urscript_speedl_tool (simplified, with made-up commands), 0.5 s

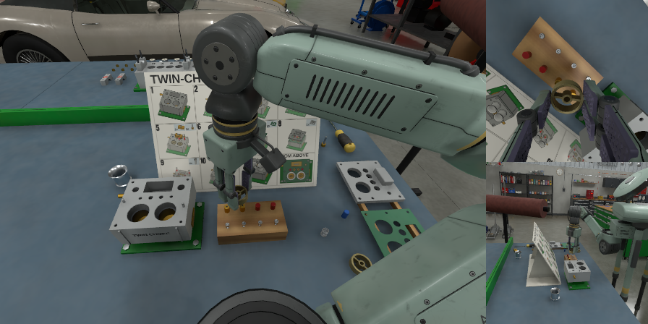R -10 325 252, 1 100 0, -69 1 -73, 38. Base. Head 13 45. Camera 1318, 0 70 71, 100 0 0

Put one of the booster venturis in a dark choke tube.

speedl(in_tool([-0.141, 0.192, -0.030, 0.00, 0.00, 0.72]), a=5)
rq_move(185)
set_base([0.000, 0.000, 0.000])
set_head([0.00, 0.00])
